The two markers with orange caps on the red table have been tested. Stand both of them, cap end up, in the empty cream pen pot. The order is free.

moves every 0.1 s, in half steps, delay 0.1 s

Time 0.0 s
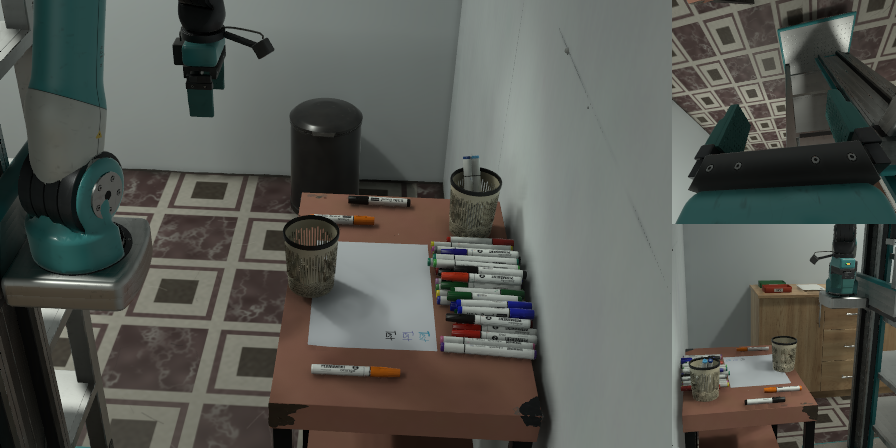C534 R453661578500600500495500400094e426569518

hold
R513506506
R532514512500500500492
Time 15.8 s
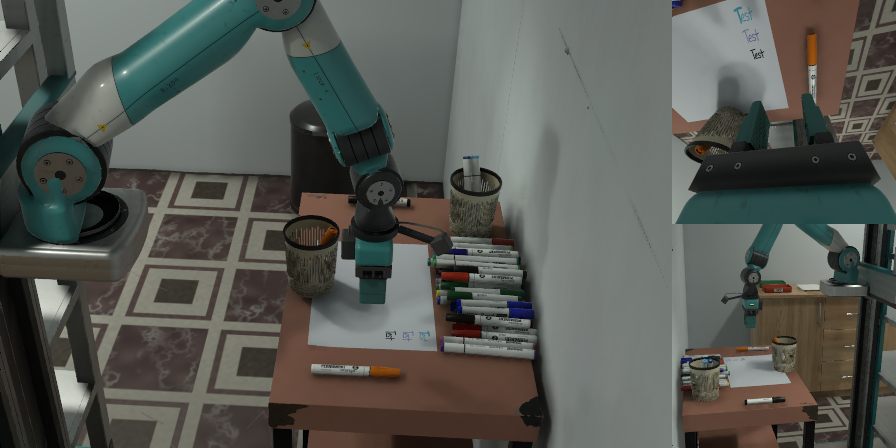C534 R522709510501600500495500400042e488589506

R534570446
R521554467
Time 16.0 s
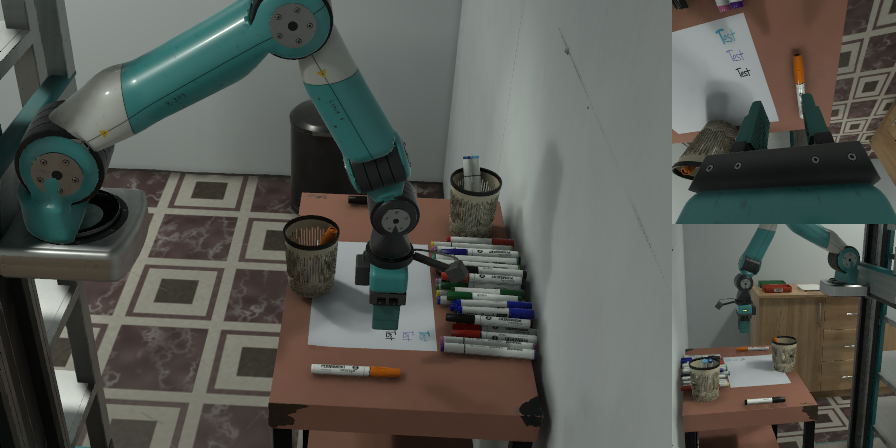C534 R527716503500600500496500400042e493596502

R511532483
R504514495
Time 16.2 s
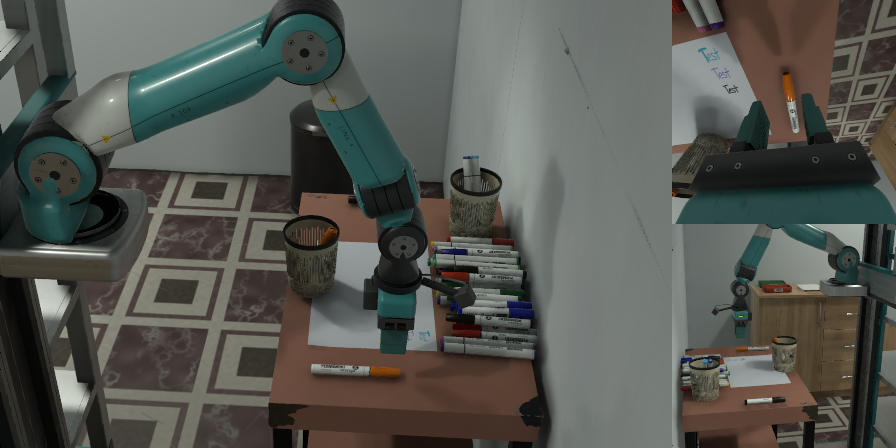C534 R529722499500600500496500400042e496602499

hold
hold
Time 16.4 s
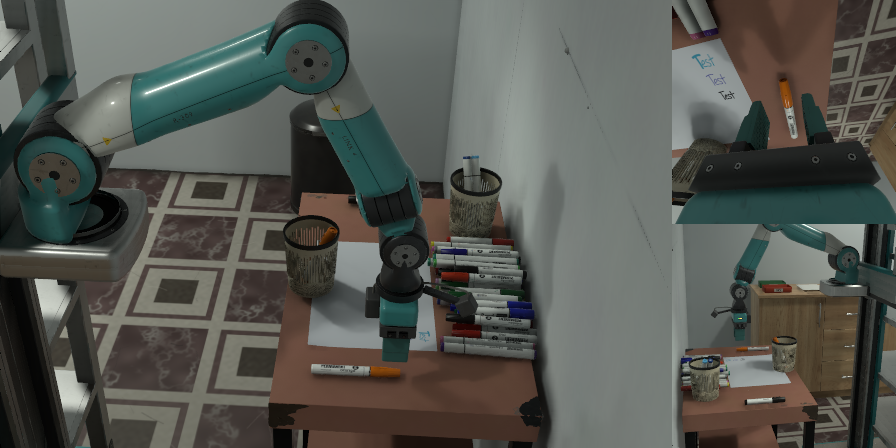C534 R530724499500600500495500400042e497603499

hold
R504518499
R509538499
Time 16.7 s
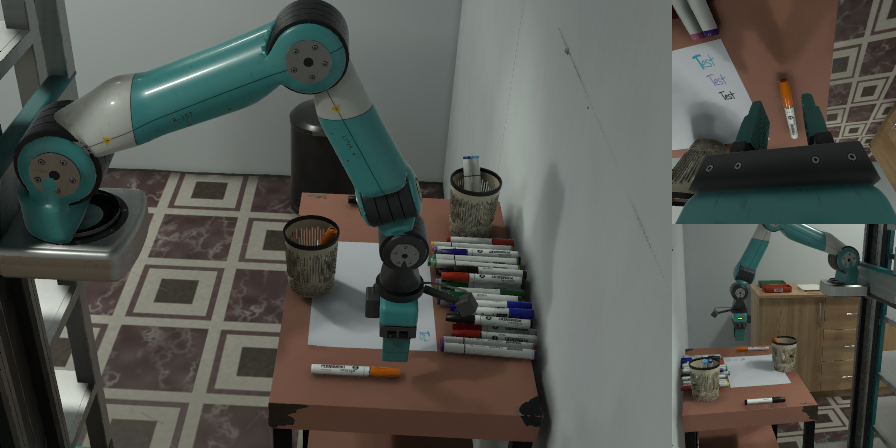C534 R530724499500600500495500400042e497603499

R511552498
R511548498
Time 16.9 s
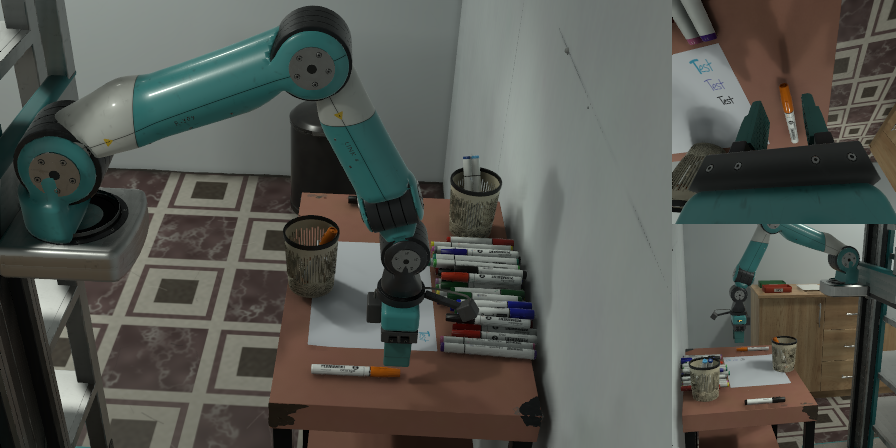C534 R531729499500600500495500400042e500609499

R509540499
R507532500
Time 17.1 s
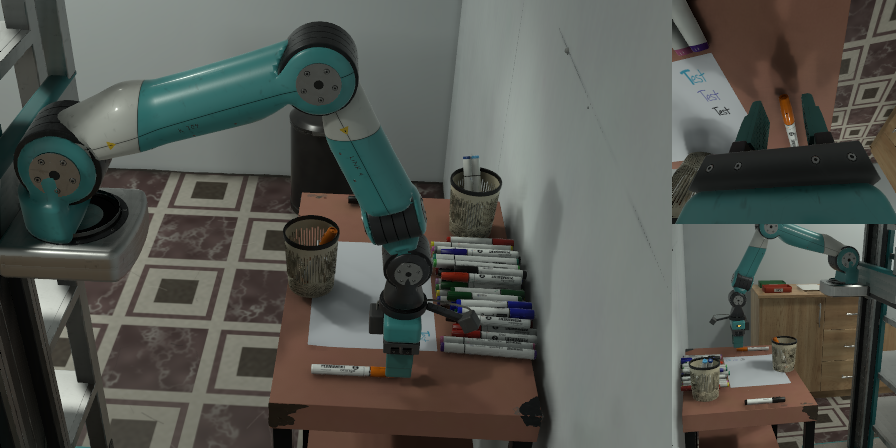C534 R532733498500600500495500400042e500611499

R506518501
R503512501
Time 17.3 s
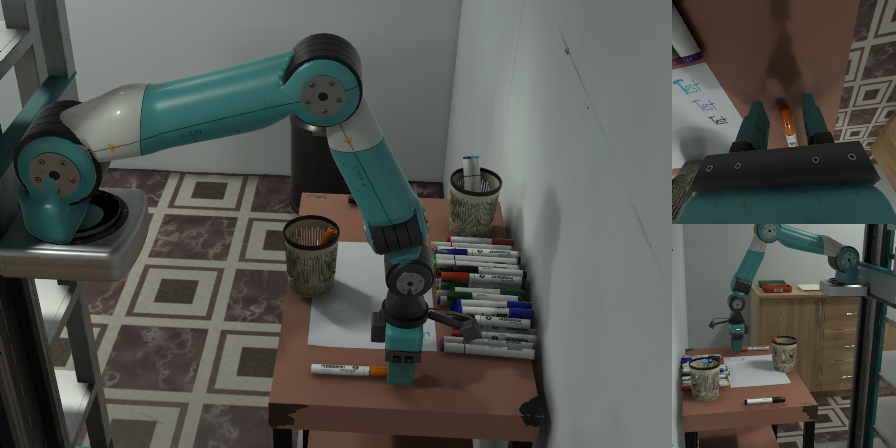C534 R533737498500600500495500400042e502616499

hold
R500502500
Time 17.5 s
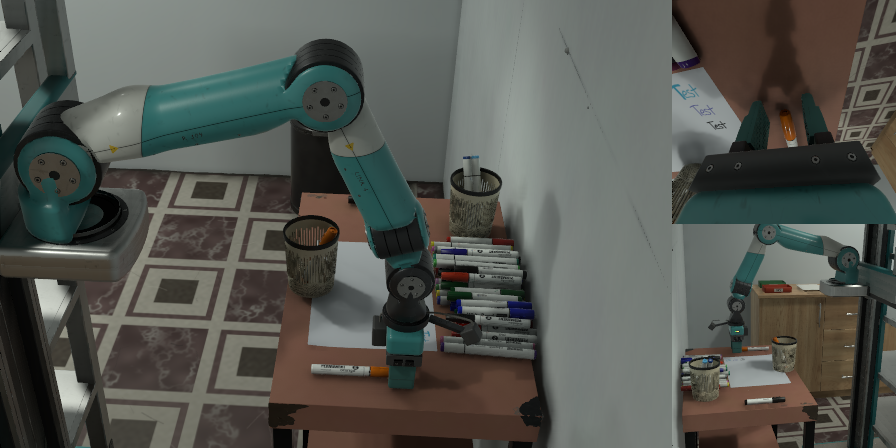C534 R533738498500600500495500400042e502616499

hold
R500500500500500500460
R500500500500500500460
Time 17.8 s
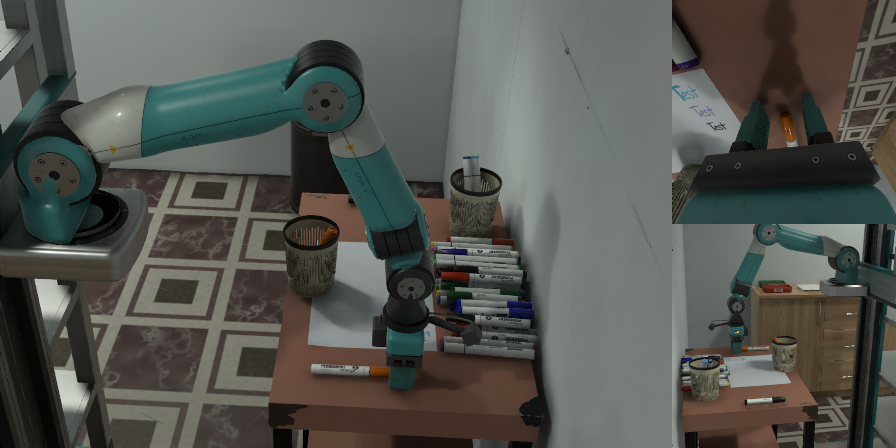C534 R533738498500600500495500400042e502616499

R500500500500500500460
hold
hold
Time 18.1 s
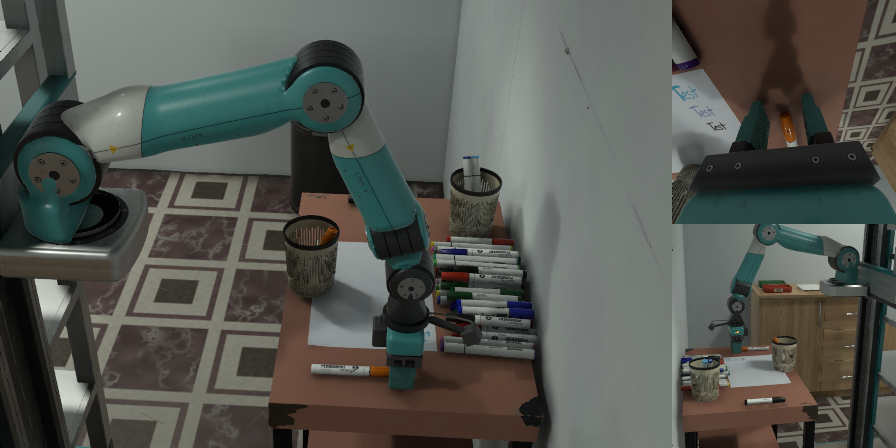C534 R533738498500600500495500400039e502616499

R500500500500500500473
hold
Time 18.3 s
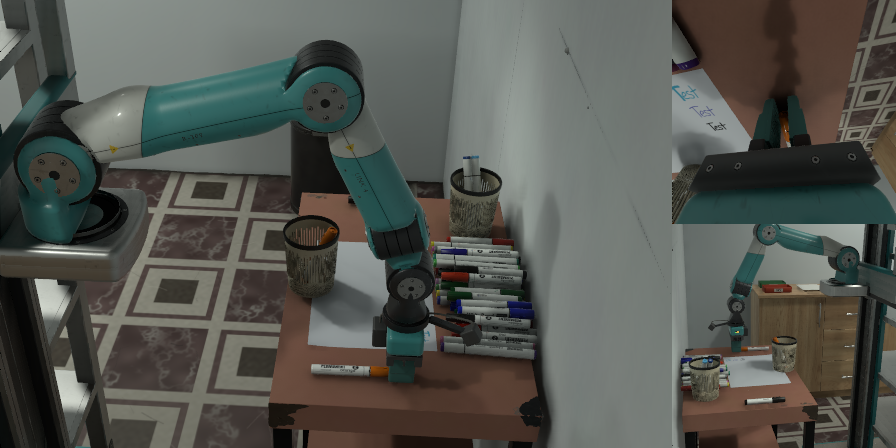C534 R533738498500600500495500400013e502616499

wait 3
R496486501
R492470503
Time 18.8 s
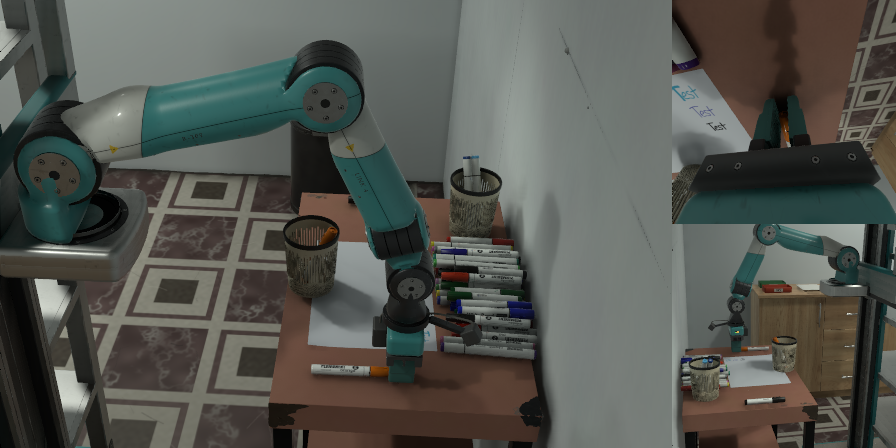C534 R533738498500600500495500400013e502616499

R486440514
R478418524502502499500
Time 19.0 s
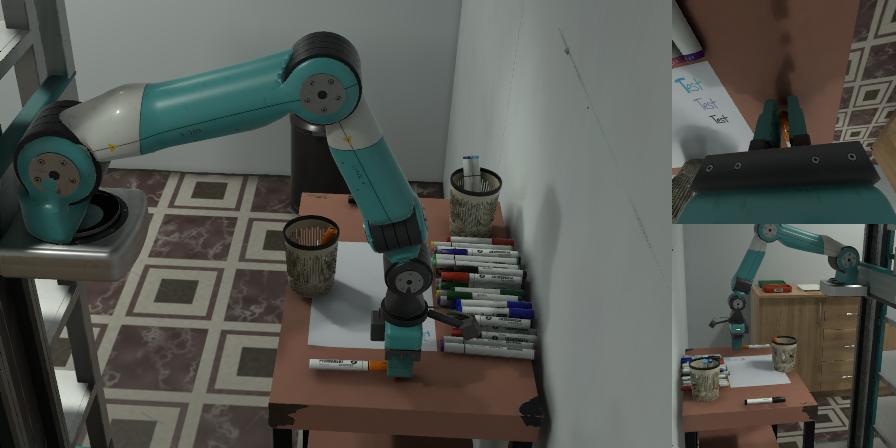C534 R532734499500600500495500400013e501613499

R477402534499506488500
R480402542498510475500
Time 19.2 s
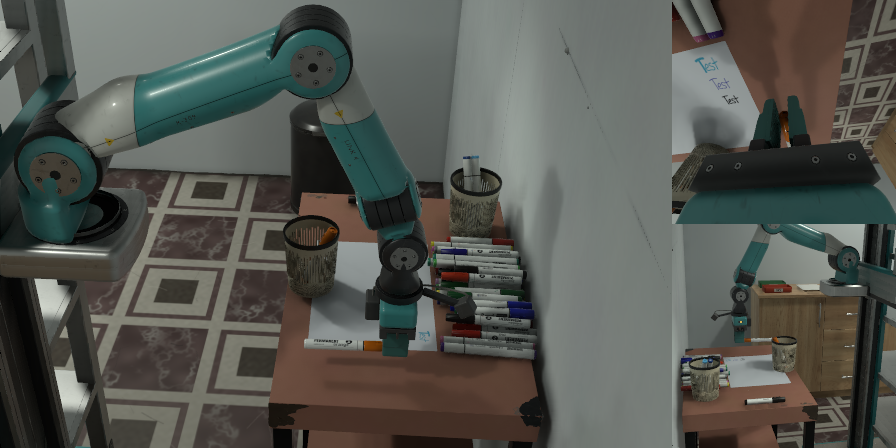C534 R530724502502600500494500400013e498606500

R480400549495514460500
R481402551494516451500
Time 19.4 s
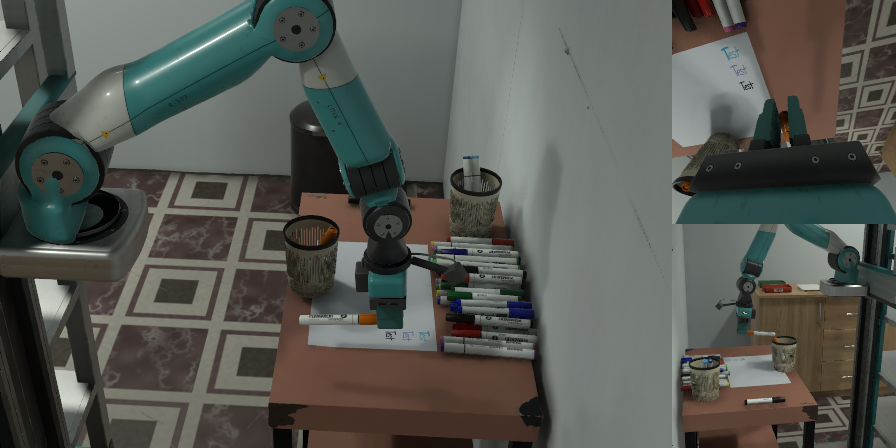C534 R528714506513599499490500400013e493595504

R480402557492518445500
R481408558491520446500
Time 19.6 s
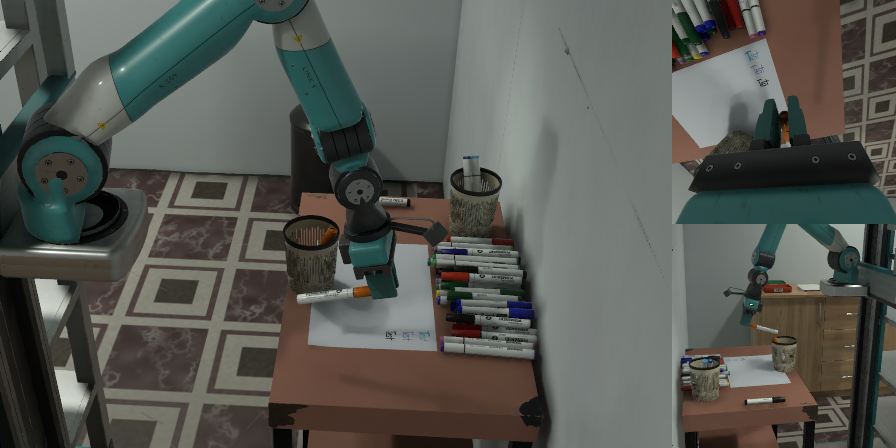C534 R525702513535593494482500402013e481582513

R479410562486520447500
R478410565486520447500
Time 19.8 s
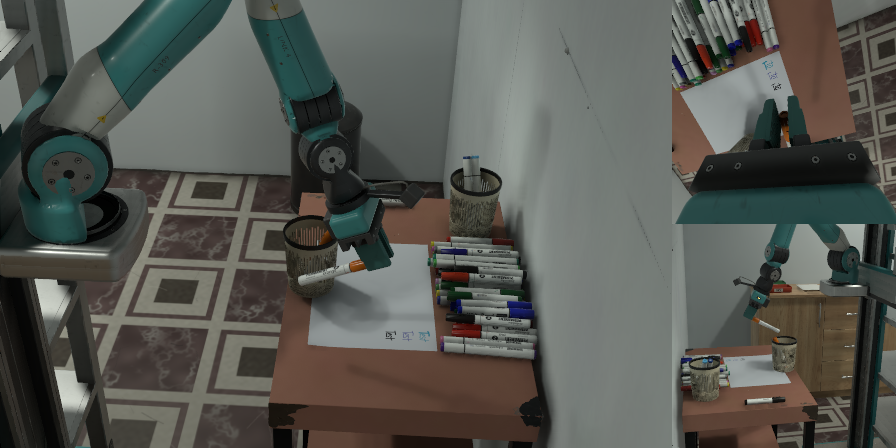C534 R524694518548587489477500403013e477579517

R478416568485520448500
R474416573482520447500
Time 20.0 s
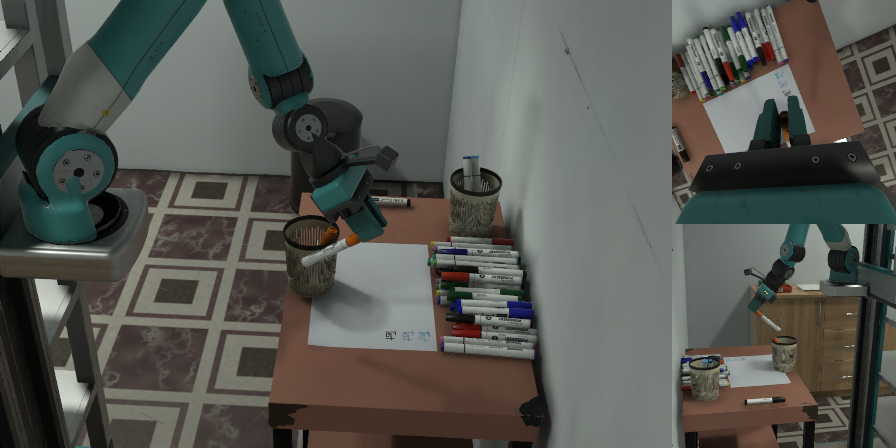C534 R521685524562576481471500404013e468575527

R471424579479520447500
R467434584477520448500
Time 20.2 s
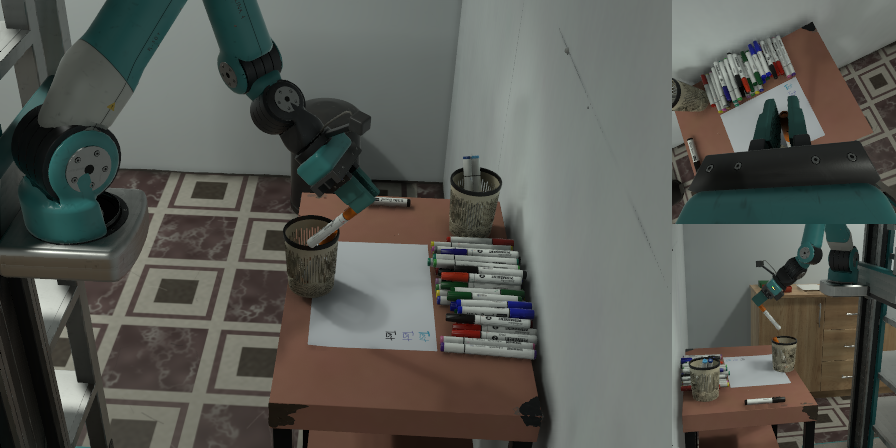C534 R519677532573563472464500407013e460576539

R463450592476520449500
R460472589477518455500
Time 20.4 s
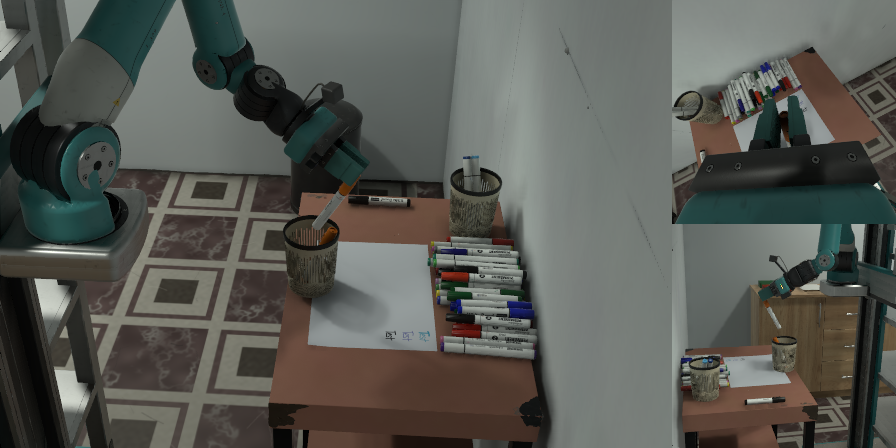C534 R515670541580546463458500409013e453580551

R465492571485514469500
R477508544492508484500
